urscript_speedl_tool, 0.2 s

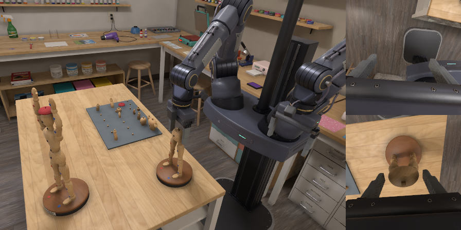R 55 504 698, 0 100 0, 50 0 -86, 79. L 401 441 603, 0 100 0, -60 0 80, 110. Base. Camera 707, 4 52 85, 100 -7 0

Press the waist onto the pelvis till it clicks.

speedl(in_tool([0.000, -0.017, -0.120, 0.00, 0.00, 0.00]), a=5) # right
rq_move(143) # right
speedl(in_tool([0.000, 0.000, 0.000, 0.00, 0.00, 0.00]), a=5) # left
rq_move(0) # left
set_base([0.000, 0.000, 0.00])
